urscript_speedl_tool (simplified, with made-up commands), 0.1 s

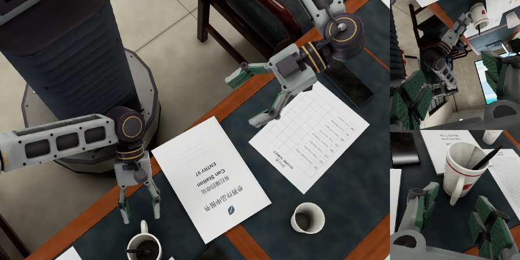R -125 995 153, 12 64 -76, -99 0 -16, 62. L 110 757 343, -81 44 -39, 44 1 -90, 89. Camera 1078, 1 94 35, 100 -1 0

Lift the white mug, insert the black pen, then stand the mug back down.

right: speedl(in_tool([0.042, 0.002, -0.182, 0.02, 0.01, -0.02]), a=5)
right: rq_move(115)
left: speedl(in_tool([0.000, 0.000, 0.000, 0.00, 0.00, 0.00]), a=5)
left: rq_move(52)
